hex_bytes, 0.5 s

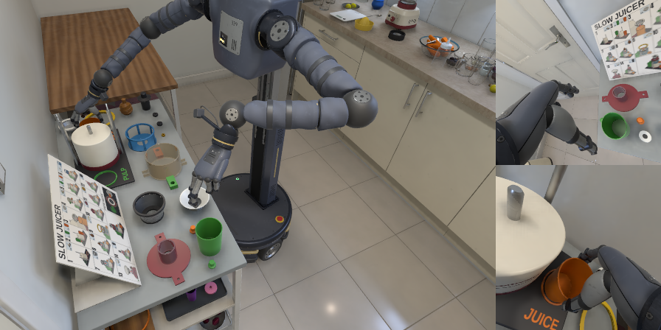R -663 877 1139, -1 100 -1, -89 -2 -45, 80, tips 15 -1 125, 24 94 126, 6 93 125, -10 42 56, -22 42 51. L -88 666 591, 0 100 0, 55 0 84, 96, tips 15 12 123, 24 -105 124, 6 -106 125, -10 -40 66, -21 -39 60. Base. Camera 1718, 3 69 72, 100 -4 0

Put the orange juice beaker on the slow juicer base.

8078027FB8008008000D87F76A77E680A8E17F280190B80D8017F880E800800800800800800800800800000800800800800800800800800800800800800800800800800800800
